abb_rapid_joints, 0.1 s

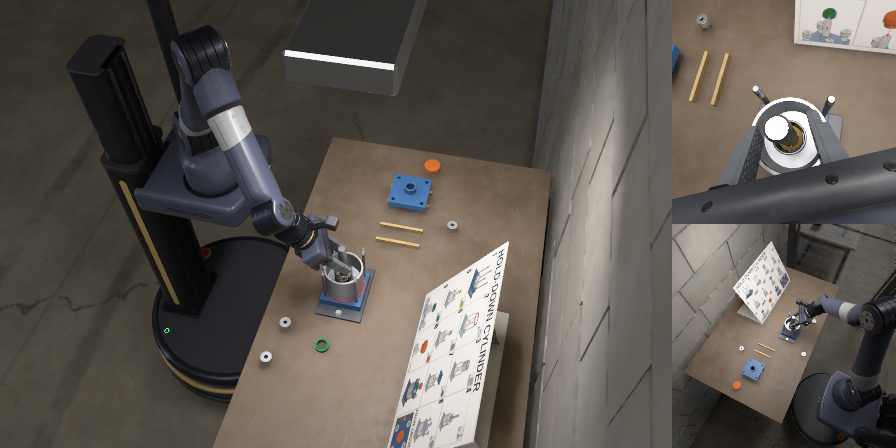R joints 44 33 99 51 44 74, 478 -228 136, 56 23 -80, 42 -90 4, 48. Torso joints 532. Base. Camera 755 -1036 1345, -21 58 -78, 96 27 -5
MoveAbsJ [43.5,32.8,98.6,51.5,44.4,73.9], vmax, fine, tool0;
g_MoveTo 47.8;
Set_torso [532.1];
Set_base [0.0,0.0,0.0];

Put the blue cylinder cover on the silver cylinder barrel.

MoveAbsJ [43.4,28.1,96.5,46.6,48.8,81.0], vmax, fine, tool0;
